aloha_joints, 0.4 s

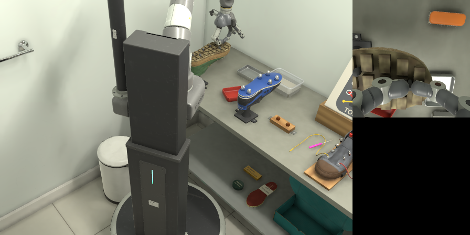R joints -16 48 -27 83 7 64 -7, 695 -23 188, 0 0 -100, 88 -47 0, 2, tips 0 -16 157, 30 121 160, 0 10 159, -30 120 160. Torso joints 810. Base. Camera -1080 -454 1176, 72 28 -64, 37 -93 1
[-0.277, 0.832, -0.476, 1.453, 0.118, 1.121, -0.127, 0.02, 0.000, -0.016, 0.157, 0.030, 0.121, 0.160, 0.000, 0.010, 0.159, -0.030, 0.120, 0.160, 0.810, 0.000, 0.000, 0.000]

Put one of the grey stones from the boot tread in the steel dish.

[-0.279, 0.826, -0.478, 1.451, 0.112, 1.130, -0.127, 0.00, 0.000, -0.003, 0.150, 0.030, 0.109, 0.169, 0.000, -0.009, 0.146, -0.030, 0.109, 0.170, 0.810, 0.000, 0.000, 0.000]
